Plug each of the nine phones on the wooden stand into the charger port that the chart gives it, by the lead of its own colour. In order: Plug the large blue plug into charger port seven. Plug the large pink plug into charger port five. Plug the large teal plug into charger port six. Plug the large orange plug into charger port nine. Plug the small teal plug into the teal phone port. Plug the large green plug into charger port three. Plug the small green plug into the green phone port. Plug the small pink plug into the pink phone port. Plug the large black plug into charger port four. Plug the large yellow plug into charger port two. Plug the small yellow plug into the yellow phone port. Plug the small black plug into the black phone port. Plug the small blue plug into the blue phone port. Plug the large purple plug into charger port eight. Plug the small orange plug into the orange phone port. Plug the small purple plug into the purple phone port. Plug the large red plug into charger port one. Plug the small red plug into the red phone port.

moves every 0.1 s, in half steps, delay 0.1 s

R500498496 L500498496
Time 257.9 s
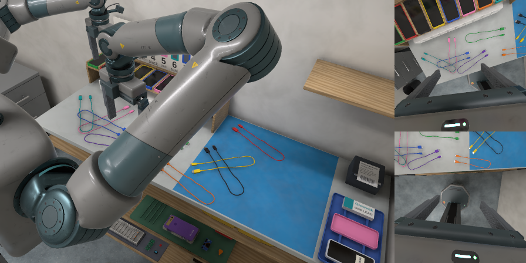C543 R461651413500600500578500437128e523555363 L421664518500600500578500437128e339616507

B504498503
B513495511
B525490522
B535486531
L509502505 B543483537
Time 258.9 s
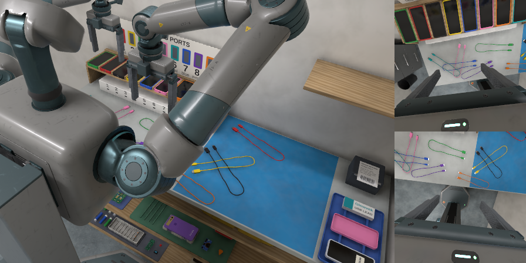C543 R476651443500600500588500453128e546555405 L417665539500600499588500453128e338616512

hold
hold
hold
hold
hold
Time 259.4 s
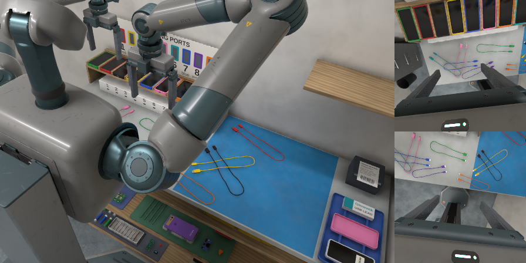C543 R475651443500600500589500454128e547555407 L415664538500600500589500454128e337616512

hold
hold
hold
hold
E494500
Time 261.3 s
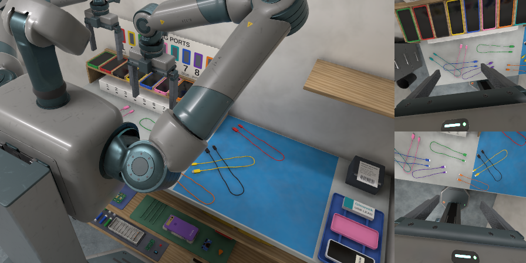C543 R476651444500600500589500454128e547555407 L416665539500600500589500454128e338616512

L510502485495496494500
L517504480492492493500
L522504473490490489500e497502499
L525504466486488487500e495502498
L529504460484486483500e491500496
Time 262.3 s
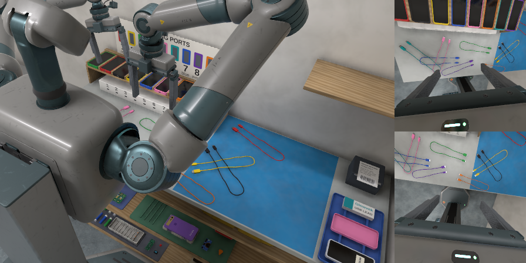C543 R476651444500600500589500454128e547555407 L427666526521596480593474474128e334618510

L552482436460466476500e482508491
L554472435456462476500e479512491
L557462436449458477500e479512491
L559452440445456477500e479514491
L560444446439452478500e476512488
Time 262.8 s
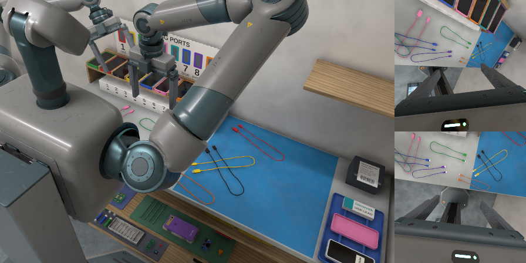C543 R476651444500600500589500454128e547555407 L438662513545580461589456512128e330620508

L559436453432450479500e476516488
L557426466426446480500e472516485
L552418479423444482500e471514484
L549414495417442485500e471518484
L543412513409442487500e474518484
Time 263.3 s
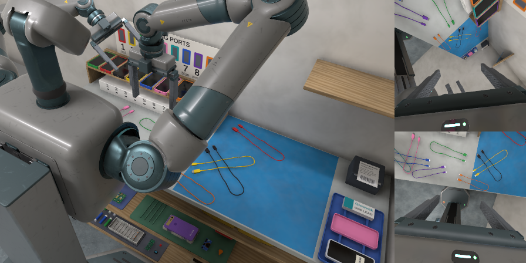C543 R476651444500600500589500454128e547555407 L450647505573548451567466565128e324622505

L539414531403442488500e473514483
L530420552398440490500e469512480
L520430573394440492500e472516481
L508442593388440493500e471516479
L497462606384440493500e467518477
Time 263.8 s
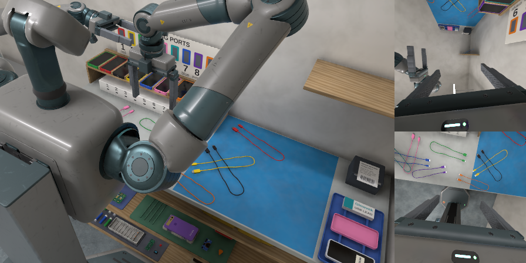C543 R476651444500600500589500454128e547556407 L457630516594510468529525592128e317624501

L483486618380438495500e468516474
L471510626377438494500e466516475
L457536629373440495500
L443566625371440495500
L429592614369440496500
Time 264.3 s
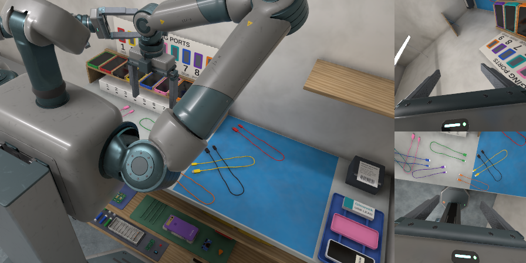C543 R476651444500600500589500454128e547555407 L452631542599497512498592539128e310627496

L418616597368438495500
L410630574370440494500
L405634552376442493500e471510470
L409620530383446489500e472508472
L414604513392452484500
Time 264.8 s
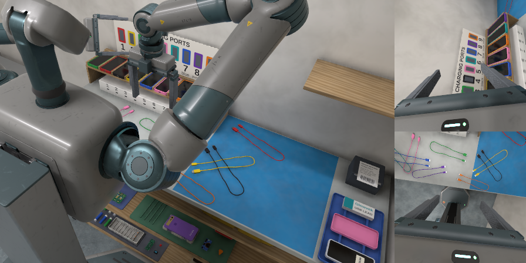C543 R476651444500600500589500454128e547555407 L433656561586523546507583445128e303628489

L424578502402456477500
L431560498409458473500
L438544494414460470500
L445534490418462469500
L449526484419464466500
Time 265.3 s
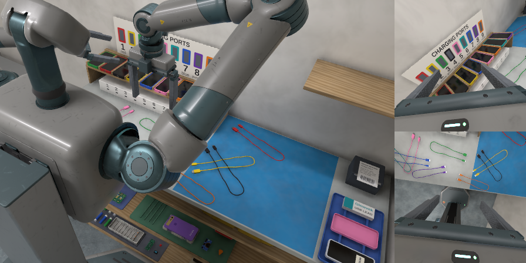C543 R476651444500600500589500454128e547555407 L417672562577543548542523412128e297630482

L452522482421464465500
L457518478423464466500
L460520471421466469500
L468526456419472479500
L479534443428486497500
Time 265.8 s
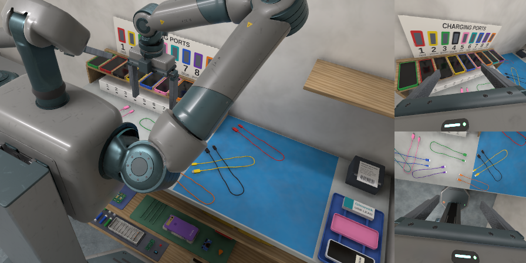C543 R476651444500600500589500454128e547555407 L407678558576551540562460432128e292630476

L488538439446500517500
Re499500503 L488540443462510531500e521488527
L481538451473514539500
L471532459478514541500
L464528462483512541500
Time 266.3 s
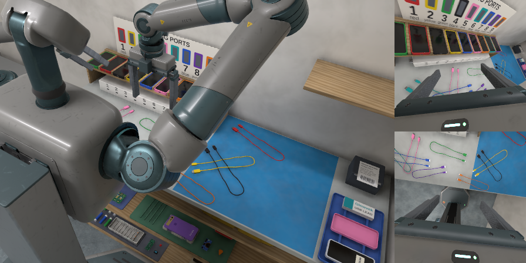C543 R476651444500600500589500454128e547555407 L403686547566572519569449449128e294628478

L458522468485508540500
L455516474487506541500
L453510479487504541500
L452504482488502538500
L451500485492502536500
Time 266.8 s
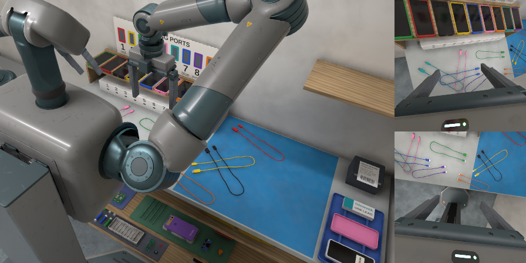C543 R476651444500600500589500454128e547555407 L394691541543590507579466449128e298626483

L452496487493500533500
L451492489494500532500
L455488492495498530500
L458488493496498527500
L461486495497498524500e517482516
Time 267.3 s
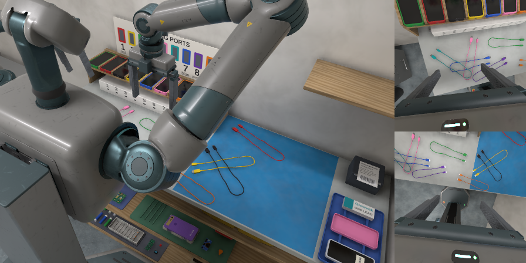C543 R476651444500600500589500454128e547555407 L383690539520598502586483451128e301624487

L465486494497498524500
L469484496498498522500
L473486496498498517500
L478488496498498514500
L482490496499498512500
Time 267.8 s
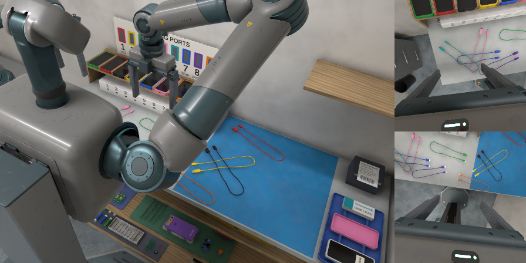C543 R476651444500600500589500454128e547555407 L376688539505600500588495453128e303621489

L486492496500498509500
hold
L498494496
hold
L501496497
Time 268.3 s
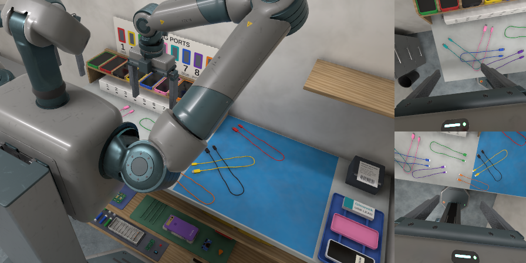C543 R476651444500600500589500454128e547555407 L374687539500600500589500453128e304620489

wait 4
L502496495
hold
L502494495
hold
hold
hold
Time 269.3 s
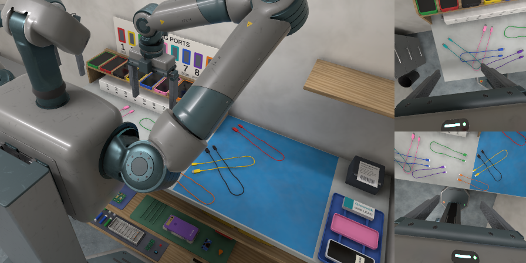C543 R476651444500600500589500454128e547555407 L374686539500600500588500453128e304620489

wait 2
R498500496499502503500
R495502494497506506500
R490502489495512512500
R486502487491516518500
R480502483489520522500
R476502483486526525500
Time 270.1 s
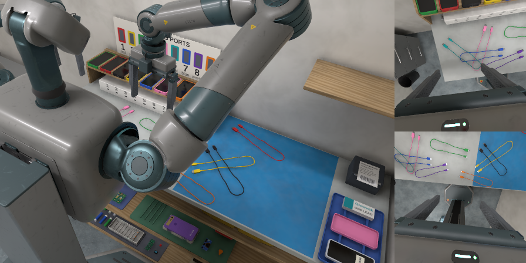C543 R474651443492600496585505448128e550557407 L374686539500600500588500453128e304620489

R469500485484530529500
R467496484479536534500e550558501
R463492486477540537500
R464486487472544542500
R464480492469550544500
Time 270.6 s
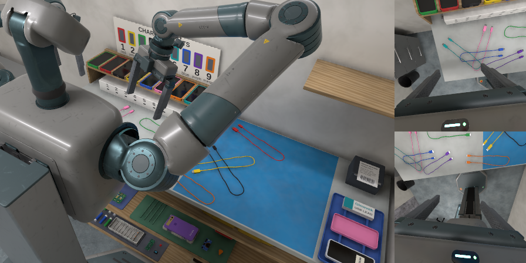C543 R467651440468594488567513427128e559567406 L374686539500600500588500453128e304620489

R466472500463554546500
R468466508458558549500e567592481
R474460518453562552500
R484456529449566554500
R498452539444570557500
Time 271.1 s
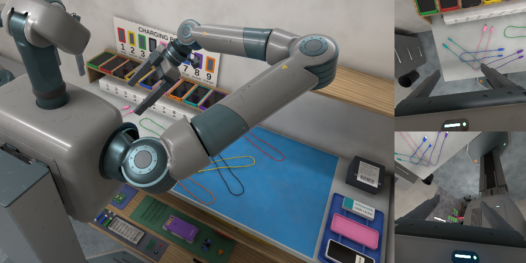C543 R459645442431571485526504403128e572583402 L374686539501600500588500453128e304620489

R514452552438572558500
R533454564431574559500e560614437
R553460576428574560500
R577470586424576562500
R600486592419576565500
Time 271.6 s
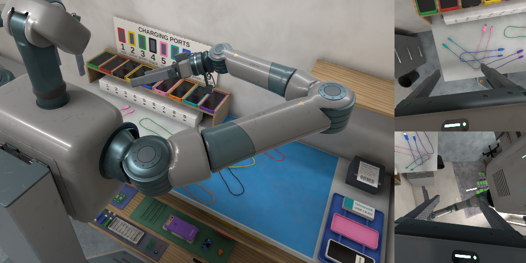C543 R465635456405531506480456412128e585605390 L374686539501600500588500453128e304620489

R627506596415578567500
R653528594408580571500
R678546589402582576500
R689552579399580583500
R680544568402574585500
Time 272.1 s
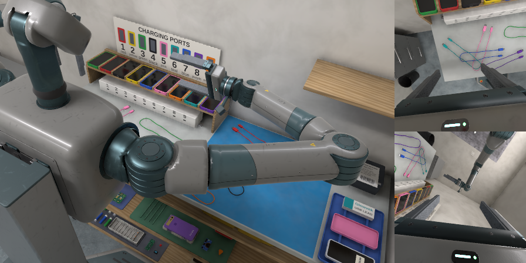C543 R496639476415501552484404477128e592625368 L374686539500600500588500453128e304620489

R657528553408566587500
R631514544414556586500
R613508534421552587500
R604512527424550587500
R606530517425552585500
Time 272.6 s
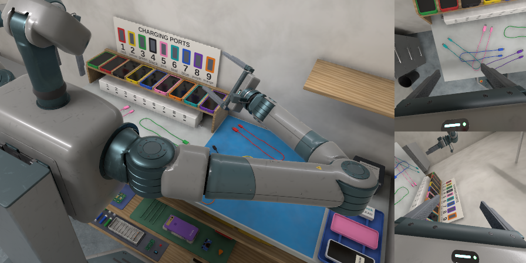C543 R527645488447504585550421535128e592630352 L374686539500600500588500453128e304620489

R615550508425554580500
R623572498426558566500
R624584487429556549500
R619590473434554533500
R612588459438550524500
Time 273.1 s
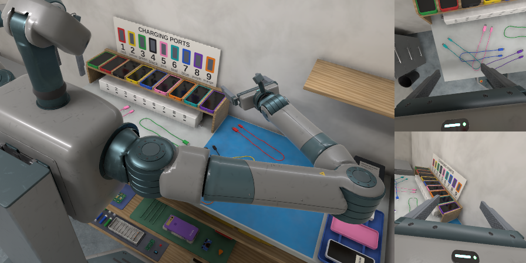C543 R553658489476533591593480531128e592627345 L374686538500600500588500453128e304620489

R605586447440546518500
R599578434442544515500
R589572424445540511500
R580564415447538510500
R568556410448534509500
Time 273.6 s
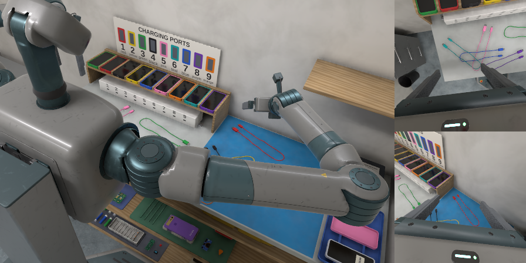C543 R575676476498568573600501502128e591625343 L374686539500600500588500453128e304620489

R559546406448532509500
R546538403451530510500
R539530403455528510500
R531524405457526509500
R524516408459524508500
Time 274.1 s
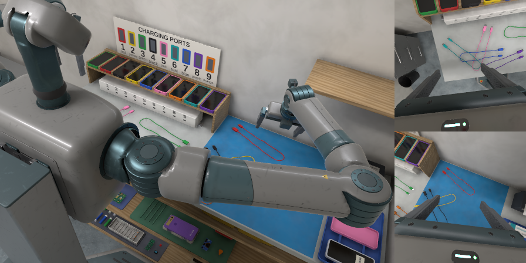C543 R586686456505590544597506477128e591623341 L374686539500600500588500453128e304620489

R518510414462520509500
R514504418465518507500
R510500425468516508500e500488504
R507498431471514506500e500488504
R503494437474512507500e500490504
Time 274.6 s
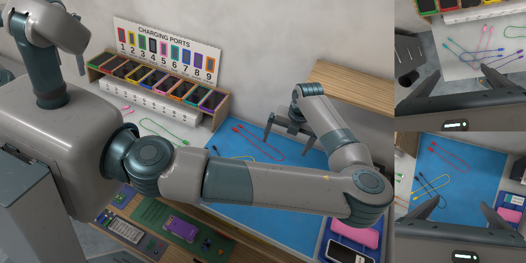C543 R590688438504598518592504462128e591622340 L374686539500600500588500453128e304620489

R502494443478510505500e500494504
R502494452480510506500
R500494462484508504500 L499498498
R499494469488506502500
R500494478490504503500
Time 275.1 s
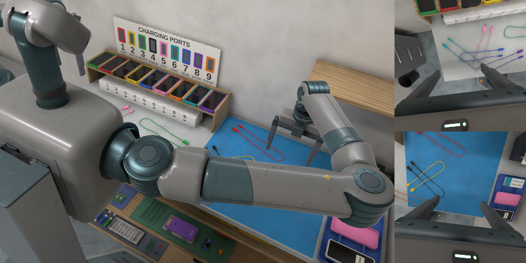C543 R591687427501600503589501455128e591621339 L374686538500600500588500453128e304620489

R499496485
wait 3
R499498498
hold
R498496496
hold
hold
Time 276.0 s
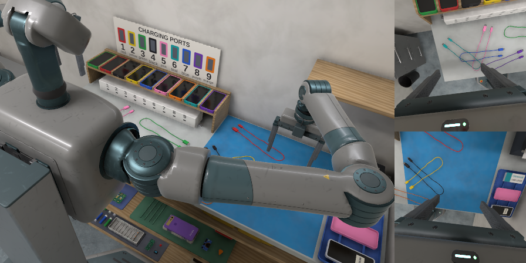C543 R591686425500600500589500453128e591621339 L374686538500600500588500453128e304620489

hold
R500498496499500498460 L517510489500514500493
R501500493499500498460 L539522480500530500478
R500500496499500498460 L568538466500552500500
R500500496500500500460 L591552454500570500485
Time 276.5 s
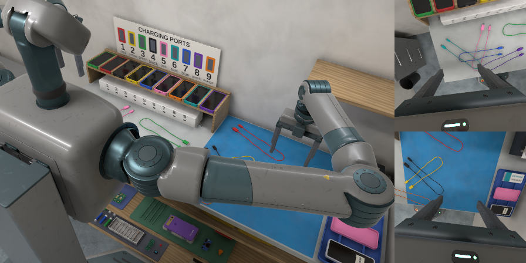C543 R591686425500600500589500453092e591621339 L376688537500600500585500447106e305620490

R499500498500500500460 L605560447500582500500
R499500498500500500485 L614566442500588500485e580506562
L616568441500590500500e587506563
L618568440500592500484
R498498496 L616568441499592498500
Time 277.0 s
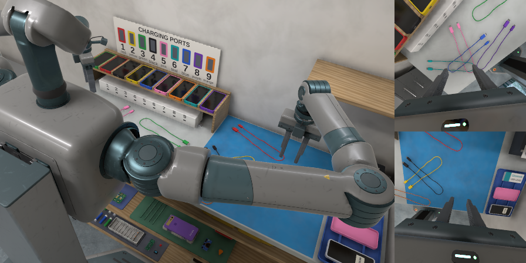C543 R591686424500600500588499453040e591620339 L399701527499600500541500409076e319621502

L617566443499592498485
L614570442499588498500
L609576445499584498495e620534548
L585588455501568497500e602542535
L560596468501548497500
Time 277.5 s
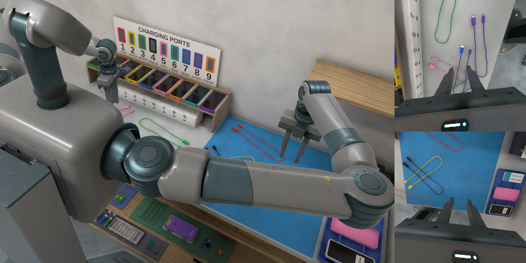C543 R591686424500600500588499453040e591621339 L424716515499600500475499403040e342627514

L531586481501526497500
L511566492
L501540497
L497522499
L497508499500500500500
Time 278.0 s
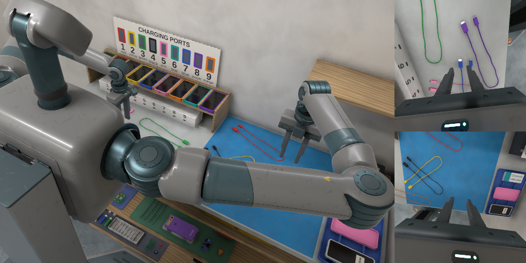C543 R591686424500600500588499453040e591621339 L432733511499600500454500411040e353636517

hold
hold
hold
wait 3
L494498501
hold
